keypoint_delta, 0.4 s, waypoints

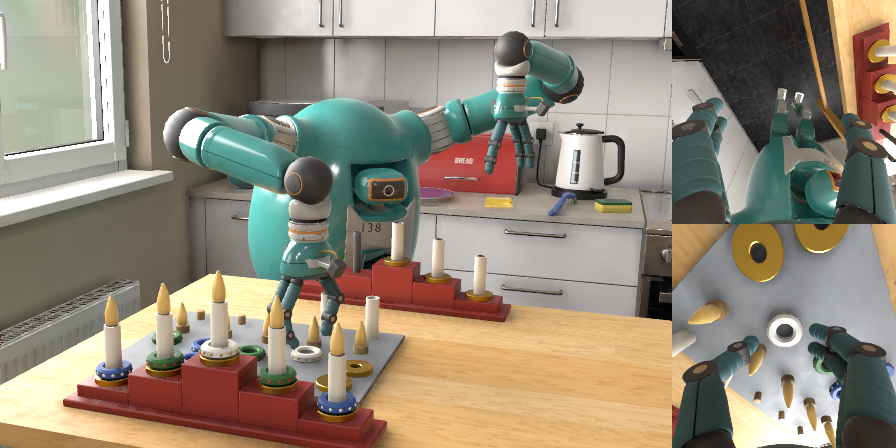R -39 415 1206, 0 100 1, -76 0 -65, 55, tips 0 -37 146, 12 35 147, -12 35 147. L 361 216 1705, 1 100 -1, -66 0 -75, 126, tips 0 75 145, 12 -74 147, -12 -74 147. Base. Camera 467, 0 20 98, 100 -1 0

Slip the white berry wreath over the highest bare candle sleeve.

R499528501500501499500500499t500500500i500500500m500500500 L500500500 B500500500
